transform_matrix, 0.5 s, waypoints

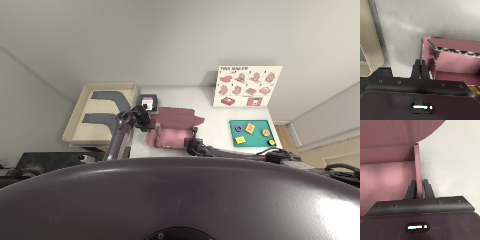R 393 -87 21, 50 -8 -86, -9 -100 4, 20. L 427 196 101, 0 0 -100, -8 -100 0, 2. Base. Head 0 63. Camera 115 1 856, 45 0 -89, 0 -100 0
right matrix: 0.862 -0.086 0.500 0.393 -0.052 -0.995 -0.081 -0.087 0.504 0.044 -0.862 0.021; gripper: 0.020
left matrix: 0.997 -0.081 -0.002 0.427 -0.081 -0.997 0.000 0.196 -0.002 0.000 -1.000 0.101; gripper: 0.002
base: 0.000 0.000 0.000
head: -0.001 1.099

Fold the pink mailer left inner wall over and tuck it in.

right matrix: 0.849 -0.086 0.522 0.392 -0.045 -0.995 -0.091 -0.089 0.527 0.053 -0.848 0.012
left matrix: 0.997 -0.081 0.008 0.423 -0.081 -0.994 0.068 0.144 0.002 -0.069 -0.998 0.123; gripper: 0.034
head: 0.001 1.098
